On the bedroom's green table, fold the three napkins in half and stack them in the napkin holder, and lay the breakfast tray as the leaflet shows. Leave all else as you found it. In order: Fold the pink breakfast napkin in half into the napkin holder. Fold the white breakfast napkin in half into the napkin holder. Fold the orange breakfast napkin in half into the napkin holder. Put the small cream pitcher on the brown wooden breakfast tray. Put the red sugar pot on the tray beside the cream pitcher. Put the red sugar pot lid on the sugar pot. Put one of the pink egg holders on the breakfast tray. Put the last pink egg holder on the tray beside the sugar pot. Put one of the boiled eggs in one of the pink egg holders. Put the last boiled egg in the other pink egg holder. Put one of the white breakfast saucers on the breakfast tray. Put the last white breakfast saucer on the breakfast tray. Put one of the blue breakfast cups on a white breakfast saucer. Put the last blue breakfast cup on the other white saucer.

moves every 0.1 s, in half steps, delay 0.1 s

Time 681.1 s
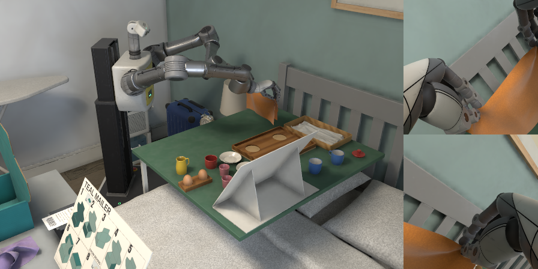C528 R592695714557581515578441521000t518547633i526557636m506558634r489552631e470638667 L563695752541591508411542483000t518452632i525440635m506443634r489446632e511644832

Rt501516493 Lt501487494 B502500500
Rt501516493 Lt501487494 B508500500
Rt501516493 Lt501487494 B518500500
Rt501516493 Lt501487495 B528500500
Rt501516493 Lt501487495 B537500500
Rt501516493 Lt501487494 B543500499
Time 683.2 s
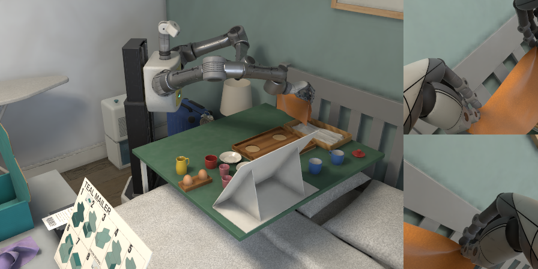C528 R634695709557581515578441521000t518547633i526557636m506558634r489552631e512638663 L605695747541591508411542483000t518452632i525440635m506443634r489446632e553644828

Rt501516493 Lt501487494
Rt501516493 Lt501487495
Rt501516493 Lt501487495
Rt501516493 Lt501487495
Rt501516493 Lt501487494
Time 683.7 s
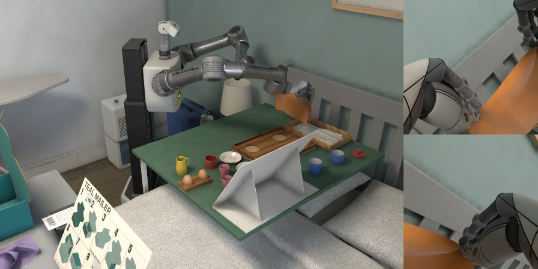C528 R633695709557581515578441521000t518547633i526557636m506558634r489552631e512638663 L605695747541591508411542483000t518452632i525440635m506443634r489446632e553644828

Rt501516493 Lt501487494
Rt501516493 Lt501487494
Rt501516493 Lt501487494
Rt501516493 Lt501487495
Rt501516493 Lt501487495
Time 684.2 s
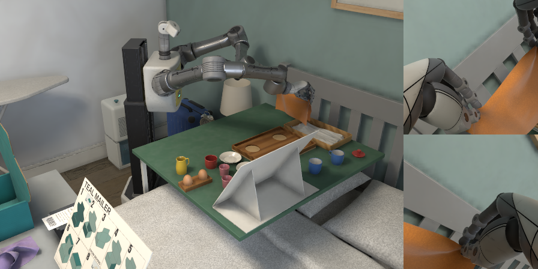C528 R633695709557581515578441521000t518547633i526557636m506558634r489552631e512638663 L605695747541591508411542483000t518452632i525440635m506443634r489446632e553644828

Rt501516493 Lt501487495
Rt501516493 Lt501487494
Rt501516493 Lt501487494
Rt501516493 Lt501487494
Rt501516493 Lt501487494
